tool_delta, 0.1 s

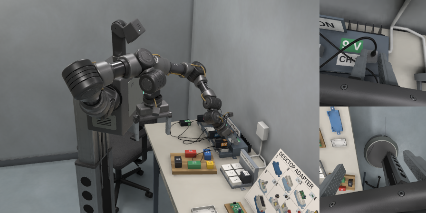R -18 678 1179, 0 100 0, -93 0 -37, 110. L 447 1084 1838, 70 71 9, 13 0 -99, 22. Base. Camera 1179, 1 43 90, 100 -1 0

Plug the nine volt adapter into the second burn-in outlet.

R500500500 L500499493500497501500 B500500500
